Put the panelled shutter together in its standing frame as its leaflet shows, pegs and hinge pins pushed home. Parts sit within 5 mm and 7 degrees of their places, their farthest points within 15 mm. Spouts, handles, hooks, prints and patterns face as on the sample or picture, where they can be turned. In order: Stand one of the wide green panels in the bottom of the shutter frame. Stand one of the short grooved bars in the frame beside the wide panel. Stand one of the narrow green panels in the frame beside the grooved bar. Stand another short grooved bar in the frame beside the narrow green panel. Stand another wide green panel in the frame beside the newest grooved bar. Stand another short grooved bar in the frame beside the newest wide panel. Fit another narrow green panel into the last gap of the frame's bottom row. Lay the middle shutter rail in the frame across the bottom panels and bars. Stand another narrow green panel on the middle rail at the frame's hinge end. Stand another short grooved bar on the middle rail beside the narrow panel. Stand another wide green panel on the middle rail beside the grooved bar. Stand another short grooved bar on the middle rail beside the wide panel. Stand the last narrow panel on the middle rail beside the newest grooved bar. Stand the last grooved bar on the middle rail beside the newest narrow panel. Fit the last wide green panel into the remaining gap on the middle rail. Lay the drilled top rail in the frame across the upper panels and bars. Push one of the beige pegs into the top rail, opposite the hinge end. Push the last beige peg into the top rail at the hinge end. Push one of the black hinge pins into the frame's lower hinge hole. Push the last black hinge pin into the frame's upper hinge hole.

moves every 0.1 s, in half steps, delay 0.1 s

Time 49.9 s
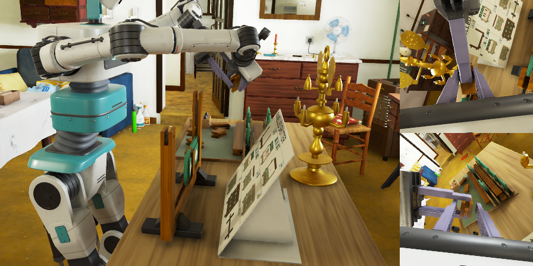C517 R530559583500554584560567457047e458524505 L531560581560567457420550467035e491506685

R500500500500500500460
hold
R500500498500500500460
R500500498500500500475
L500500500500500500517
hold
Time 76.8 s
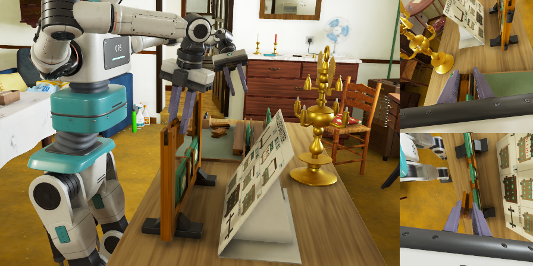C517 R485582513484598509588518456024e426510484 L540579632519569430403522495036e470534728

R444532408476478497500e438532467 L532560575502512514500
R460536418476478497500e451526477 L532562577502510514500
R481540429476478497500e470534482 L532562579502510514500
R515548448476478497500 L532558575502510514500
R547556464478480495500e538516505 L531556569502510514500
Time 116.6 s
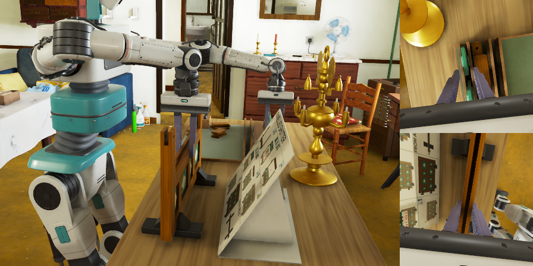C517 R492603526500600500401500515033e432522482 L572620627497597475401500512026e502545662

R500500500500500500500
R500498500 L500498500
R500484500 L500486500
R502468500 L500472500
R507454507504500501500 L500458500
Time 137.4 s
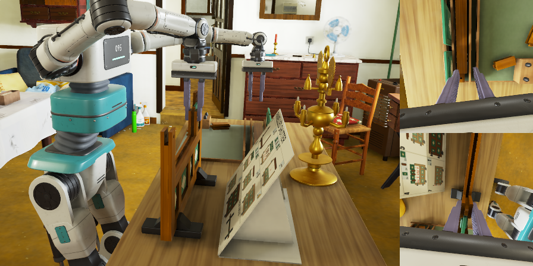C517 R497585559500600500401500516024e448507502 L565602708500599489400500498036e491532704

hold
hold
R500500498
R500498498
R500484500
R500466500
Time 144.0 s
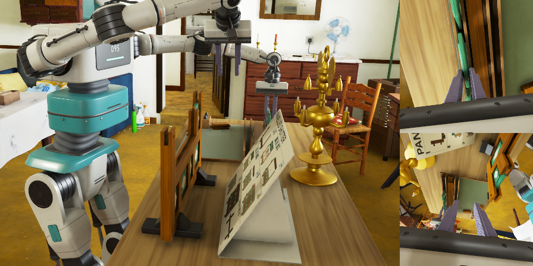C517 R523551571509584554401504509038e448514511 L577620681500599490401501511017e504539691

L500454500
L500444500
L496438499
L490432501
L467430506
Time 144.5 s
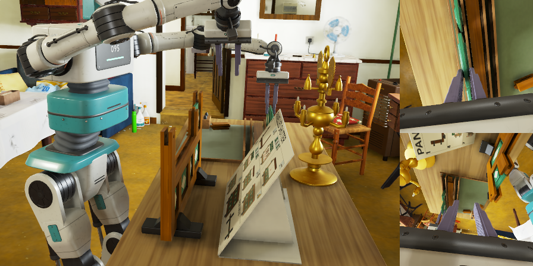C517 R523551571509584554401504509038e448514511 L577607681500599490401501511017e503533693

L443432505
L430436493
L429442472500498500500
L439456441
L451466415
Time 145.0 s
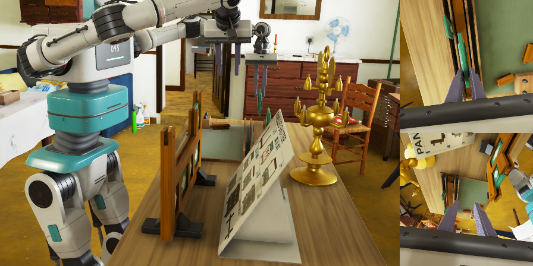C517 R523551571509584554401504509038e448514511 L563589679501600490401502511017e491523709

L458472404500500502500
L461474400
L459474402498500500500
L459474402
L461474400500500500500e515470462
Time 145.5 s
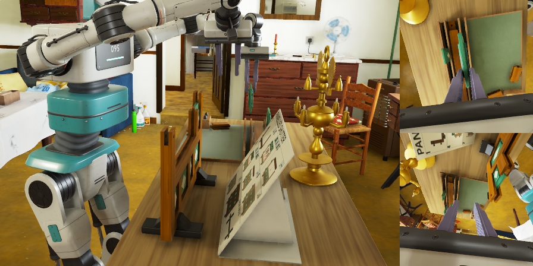C517 R523551571509584554401504509038e448514511 L551581654501600491401502510017e491519706

L461474400500500500500e516468456
L461474402500498498500e517470452
L461474402e515470448
L461474402e514470441
L461472402e512470437
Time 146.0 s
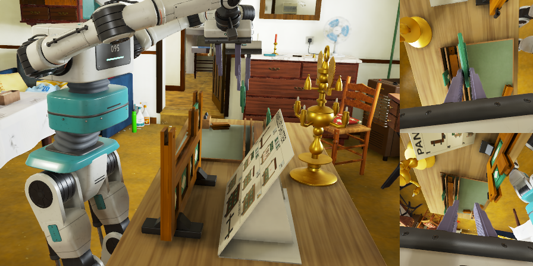C517 R523551571509584554401504509038e448514511 L540574626503600492400504509017e496511694

L461472402
L462474404500500498500
L464478410
L468478419
L476484440498500500500
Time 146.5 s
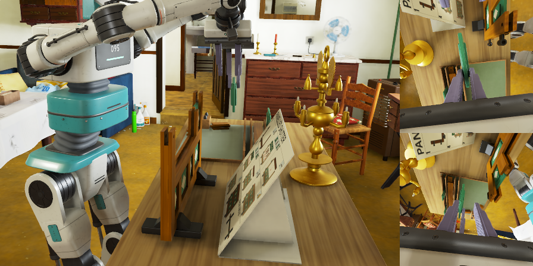C517 R523551571509584554401504509038e448514511 L530567599504600493401504509017e499503674

L485490464
L494496483
hold
L500500500
hold
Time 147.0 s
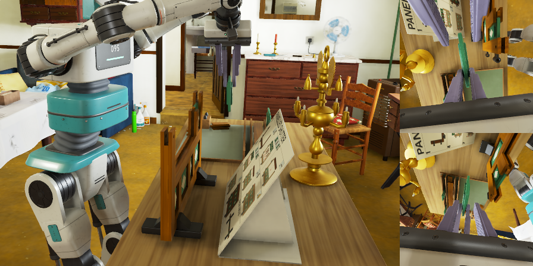C517 R523551571509584554401504509038e448514511 L526565590504600492401504509017e499502666

R500502500
R503514504
R507528509498500500500
R506534515
R506538519
R505538523
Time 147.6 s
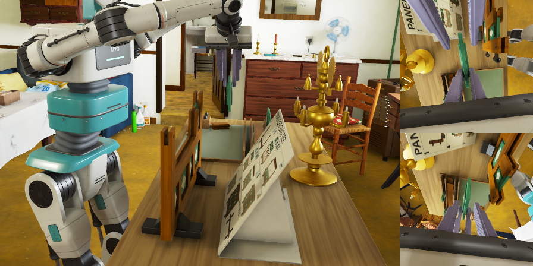C517 R524556573509584553401504509038e449516511 L526565590504600492401504509017e499502667

R503536523
R502532518
R502524514
R503512508
R501504504
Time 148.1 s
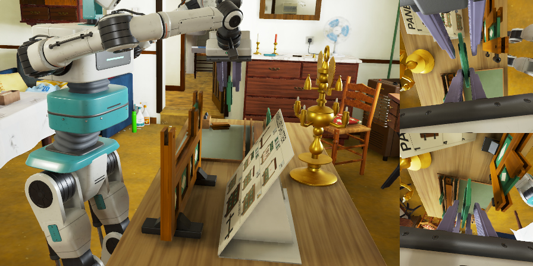C517 R525565578509584553401504509038e451519512 L526565590504600492401504509017e499502667

hold
R498500500500500500462
hold
hold
hold
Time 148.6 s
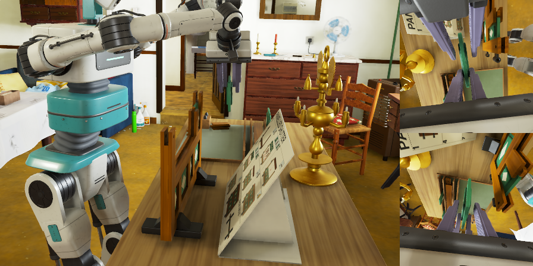C517 R525565579509584553401505509038e451520512 L526565590504600492401504509017e499502667

hold
hold
L500500500500500500519
hold
hold
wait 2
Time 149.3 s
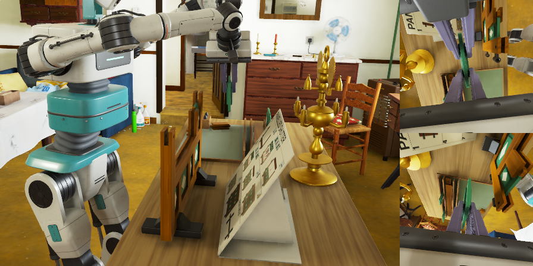C517 R525565578509584553401505509017e451520512 L526565590504600492401504509025e499502667

hold
L500496500
L500482502e492486499
R498498498 L497464504
R490494485 L495456509
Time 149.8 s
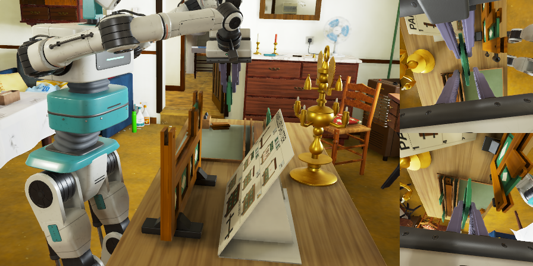C517 R525565578509584553401504509017e451519512 L526562590504600492401504509036e498500667

R480488469 L494462517500500500516
R463478447 L489488535502502500500
R449472429500502502500 L483520554502506500500
R442468420 L476542572502508500500
R440468417499502504500 L475552583502508500500
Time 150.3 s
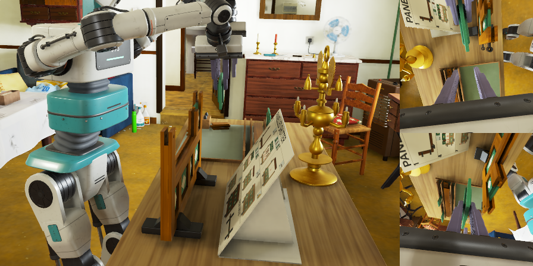C517 R516560565509584553401504511017e443518501 L523559600504600492401505512050e496499674

R440468417 L474558589504508501500
R440468417499502504500 L474558589504510503500
R440472417 L472556589504510503500e477536584
R444480422 L472558589504508501500e471538581
R454504435499502504500 L472556589504508501500e467548578
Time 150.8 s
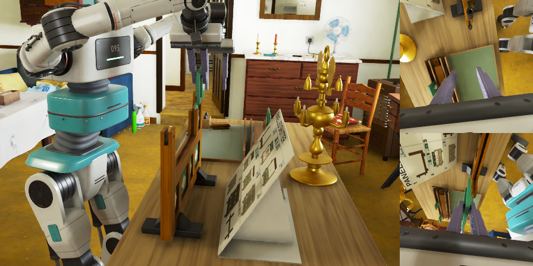C517 R500552542509584553401503513017e426516487 L515575625503600494402504521052e492508698

R466532453 L474556589504510503500e464554576
R481566473497502504500 L474558589504510503500
R493590489 L474558589504508503500
R498592502500502502500 L474558589504508501500
R501578508 L474556589504508501500
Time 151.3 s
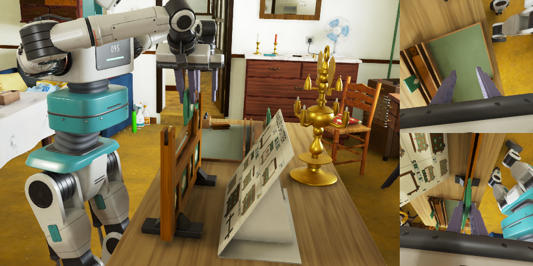C517 R493568533508585552401500514017e417523480 L508591649502600496404503529052e481525720

R502556512 L472556589504510501500
R502536512 L472558589504510501500
R501516508 L474558589504508503500
L474556587504508503500
L476554575504508501500e415540519
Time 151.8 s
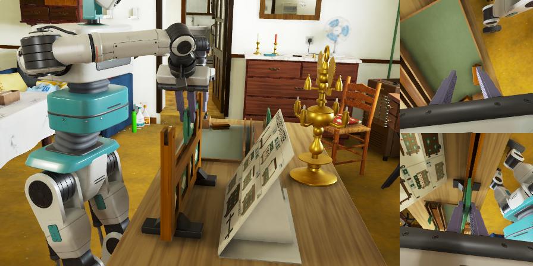C517 R493579536508585552401500515017e417528479 L500607674500600498407501537052e458547734

L482550560504506501500e432518513
L491542535
L498534514
L500520502
hold
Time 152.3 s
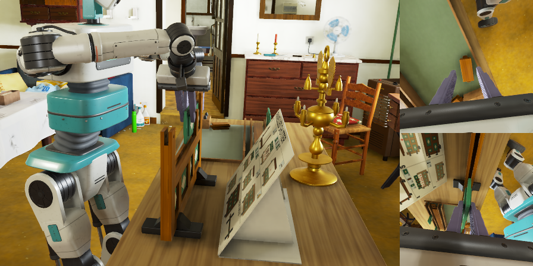C517 R493579535508585552401500515017e416528479 L497619685500600500409500541052e443553737

hold
hold
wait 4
R502506500 L500512498
R502512500 L500526498
R500518500 L500538500
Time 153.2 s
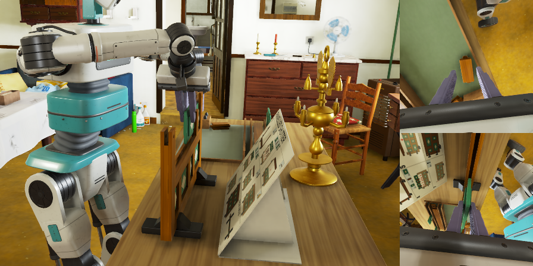C517 R494579536508585552401500515017e417528479 L496620684500600500409500541052e443553737

R498518502 L500546500
R499514508 L500544500500500498500e508484501
R502510512e502496502 L500538500e512478500
R504504515 L500530500e512482500
R502500514 L500520500
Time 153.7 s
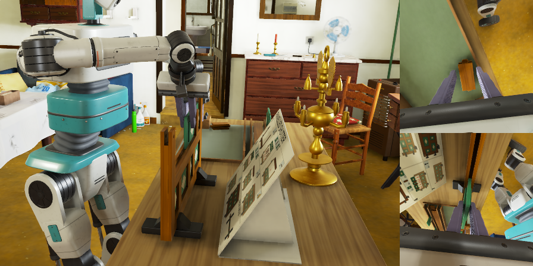C517 R494583537508585552401500515017e417529479 L496631684500600500409500541052e445549737

R501502508 L500510500
R499504504
hold
hold
R499504504502500500531 L500500500500500500460
L500500500500500500460
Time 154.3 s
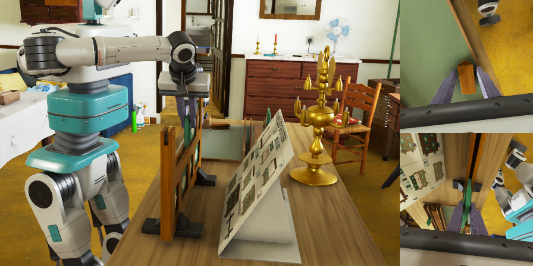C517 R494583538508585551401500515017e418529479 L496634684501600500409501541052e446548737

L500500500500500500460
L500500500500500500460
L500500500500500500490
L500500500500500500490
R499490494 L500490500500500500490
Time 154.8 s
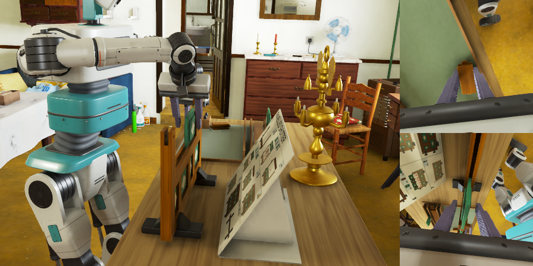C517 R494584539508585552401500515048e418529479 L496634684501600500409501541035e446548737

R498476486 L500474500
R497462477 L501456496500502502500
R496452471 L501442490497502504500
R496450481501498496500 L502436472495502507500
R499456506501494492500 L503434448492502515500
